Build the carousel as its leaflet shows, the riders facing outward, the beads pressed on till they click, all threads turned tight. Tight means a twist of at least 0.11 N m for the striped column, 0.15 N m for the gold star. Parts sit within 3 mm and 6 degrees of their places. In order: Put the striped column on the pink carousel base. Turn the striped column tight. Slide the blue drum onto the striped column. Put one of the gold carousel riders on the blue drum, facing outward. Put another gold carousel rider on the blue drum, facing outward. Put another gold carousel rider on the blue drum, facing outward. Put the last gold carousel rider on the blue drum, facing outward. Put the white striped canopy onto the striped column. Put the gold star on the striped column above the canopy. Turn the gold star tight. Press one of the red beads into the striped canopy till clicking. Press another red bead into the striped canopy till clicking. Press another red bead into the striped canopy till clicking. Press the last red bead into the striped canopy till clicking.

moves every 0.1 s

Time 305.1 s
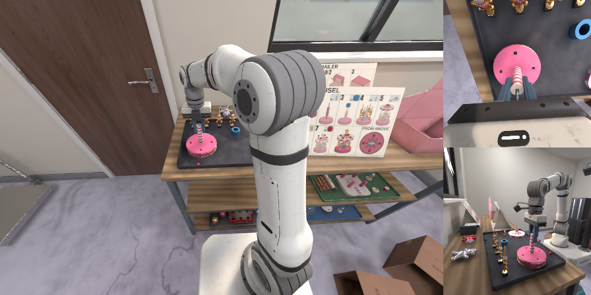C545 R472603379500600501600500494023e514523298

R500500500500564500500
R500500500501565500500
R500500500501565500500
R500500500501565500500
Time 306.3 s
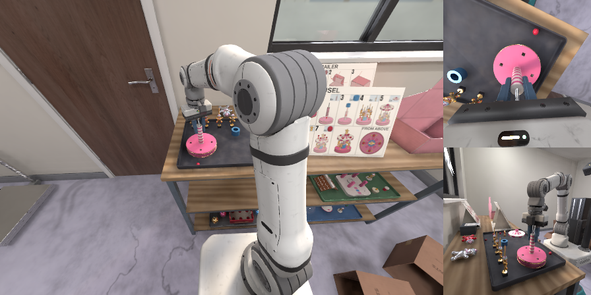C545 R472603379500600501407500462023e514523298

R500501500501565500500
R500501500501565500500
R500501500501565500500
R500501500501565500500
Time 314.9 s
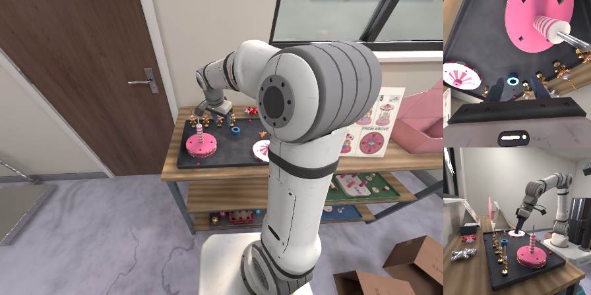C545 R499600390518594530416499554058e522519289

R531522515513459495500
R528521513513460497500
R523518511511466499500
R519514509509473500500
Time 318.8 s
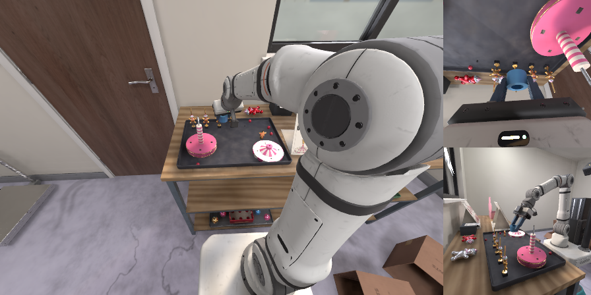C545 R496593394483580557404501471041e529517277

R460456477
R459459476
R458465476
R460481478
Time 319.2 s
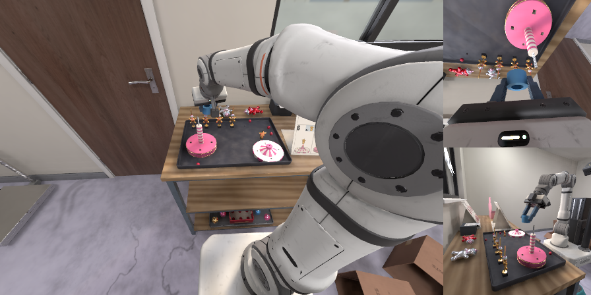C545 R479577385483580557404501471041e529516269

R465498481500499500500
R478512487
R490518494
R498521499
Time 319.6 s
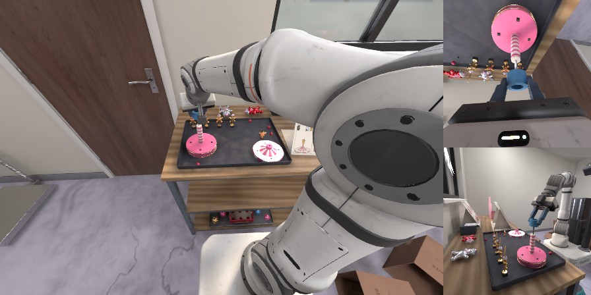C545 R471582380483580557405501470041e529516269

R500521500
R500521499
R500518500
R500512500
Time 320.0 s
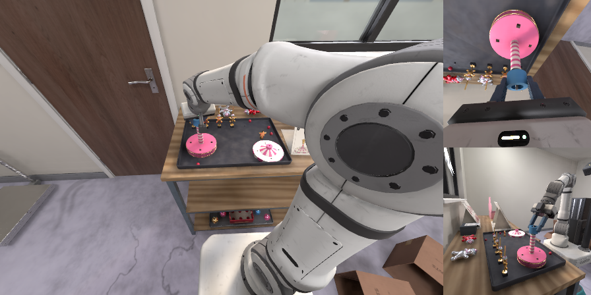C545 R471590380483580557405501470041e528516270

hold
hold
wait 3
R501500500
hold
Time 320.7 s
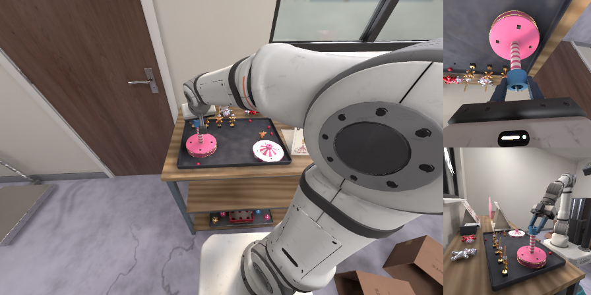C545 R471590380483580557405501470041e528516271

R501501500
R500503500
R500505500
R500505500
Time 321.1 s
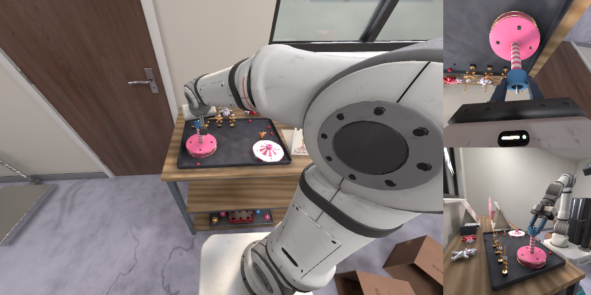C545 R471591380483580557405501470041e527516271

R500505500
hold
hold
hold
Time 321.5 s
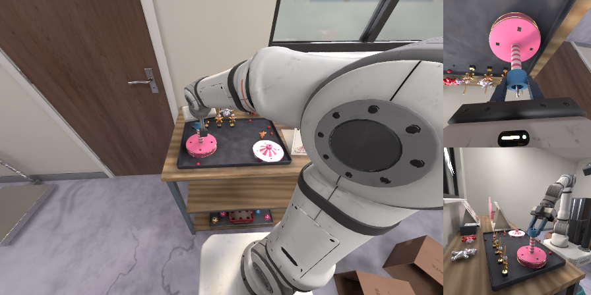C545 R471593380483580557405501470041e527516271

R500509500
R500519500
R500528500
R500529500
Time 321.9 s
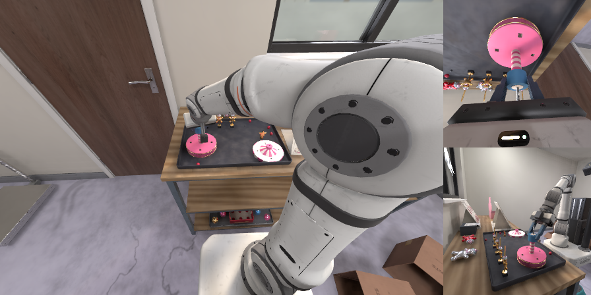C545 R471600380483580557405501470041e526516273

R500530499
R500529500
R500527500
R500525500
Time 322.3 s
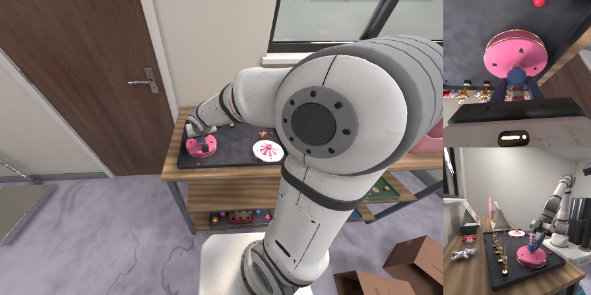C545 R471612380483580557405501470041e523517278

R500518499
R500512499
R500505500
hold
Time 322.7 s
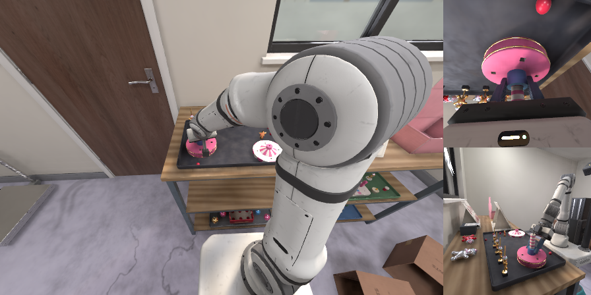C545 R471616380482580557405500470041e522518281

hold
R501501500500500500513
hold
hold
hold
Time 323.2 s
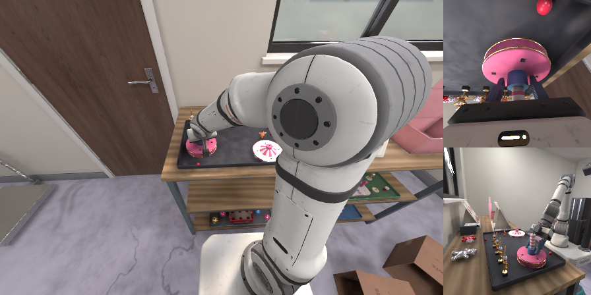C545 R471617380482580557405500470054e522518281

hold
hold
R502489493
R505478487
R510463482499500500500
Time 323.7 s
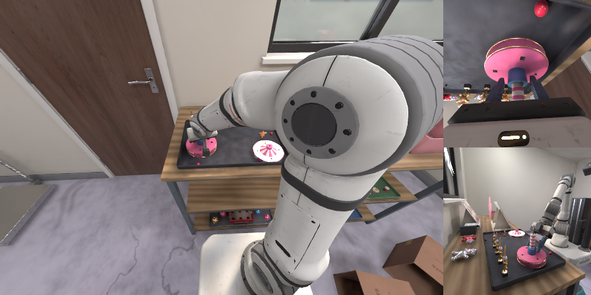C545 R472613378482580557405500470054e524517277

R514455483499499500500
R519447488498498499500
R523443495497497499500
R522445506496496499500
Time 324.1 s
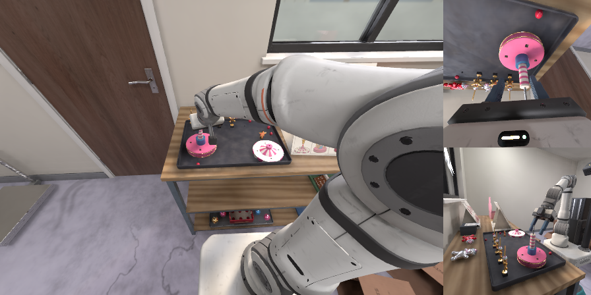C545 R479592373482582555405501468054e532516263

R519452517496496499500
R511470533495496498500
R501491547495496498500
R492511556496496498500
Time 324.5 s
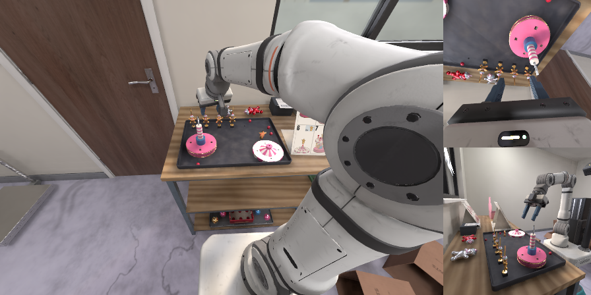C545 R485579384480585548407500462054e529516270

R488522557497496499500
R486525555498497499500
R487525551498498499500
R489520540499498499500
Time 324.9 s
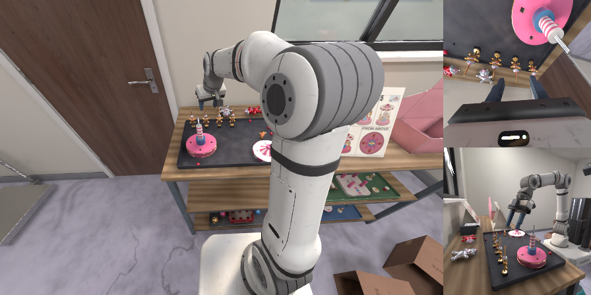C545 R480588406480588543409500458054e521521294

R492514528499498499500
R496506514500499500500
R498502505
hold
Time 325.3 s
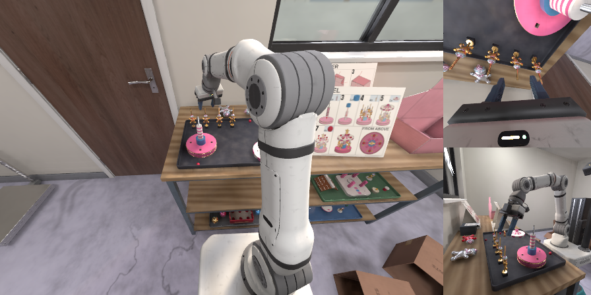C545 R478592414480589542410500456054e519524302

R500500500
hold
hold
R498507503500500500472
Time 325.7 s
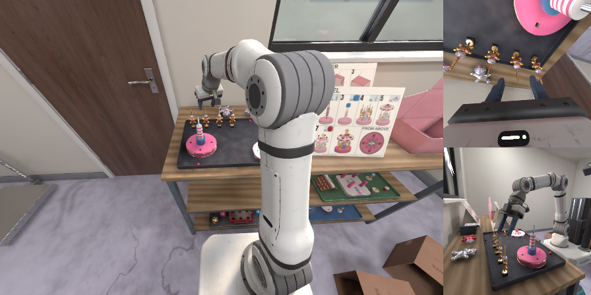C545 R478592414480588542410500456054e519524302

R496515507
R495520509
R496519509
R496517507
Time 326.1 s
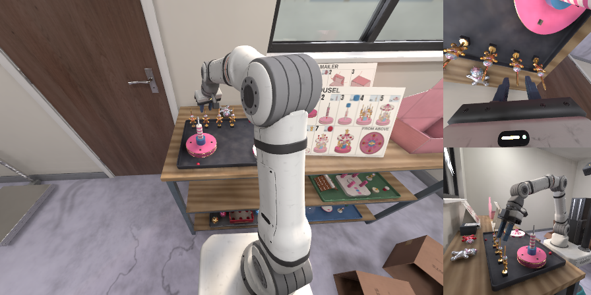C545 R476599417480588542410500456029e517526306

R497515507
R498509504
hold
hold
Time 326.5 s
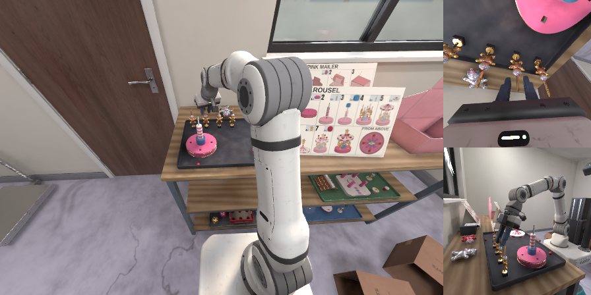C545 R475603419480588542410500456026e516528309

hold
hold
R500500500500500500474
hold
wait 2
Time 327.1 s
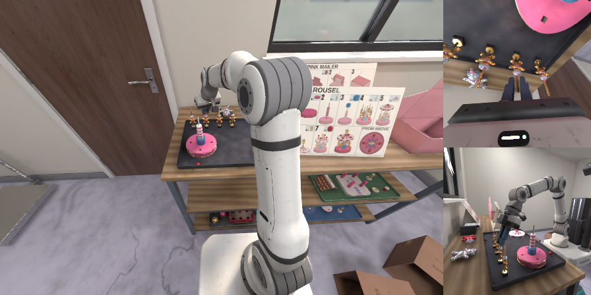C545 R475603419480588542410500456007e516528309

hold
hold
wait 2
R500493500
R500486499
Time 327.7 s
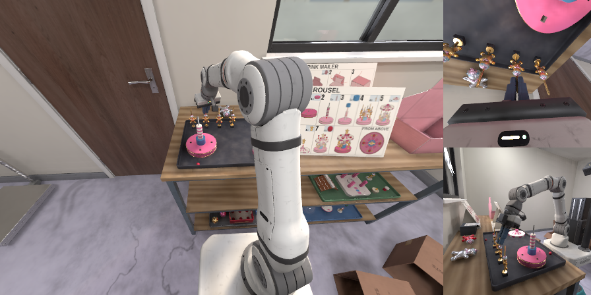C545 R475602419480588542410500456004e516528309

R501478498
R502476495
R509477482
R516479467
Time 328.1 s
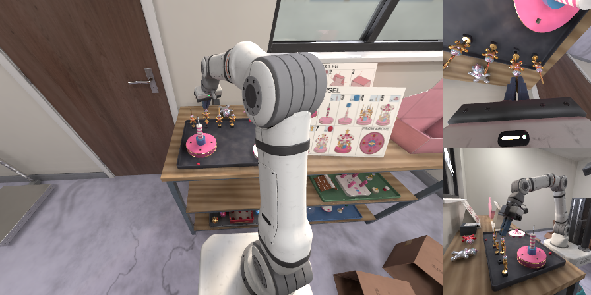C545 R478593414480588542410500456004e518525304

R523484452500501499500
R525490445500501499500
R524495440
R518496438500501500500
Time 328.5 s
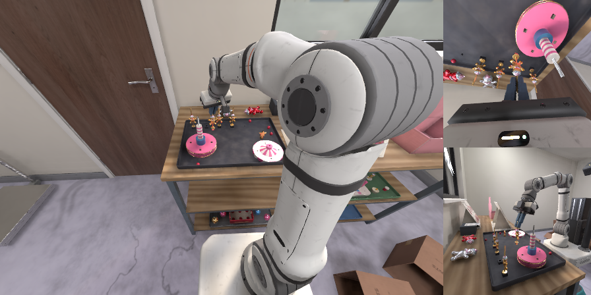C545 R487589392480588543410501457004e525518283

R501500438
R483504442499501500500
R468508454
R461510468
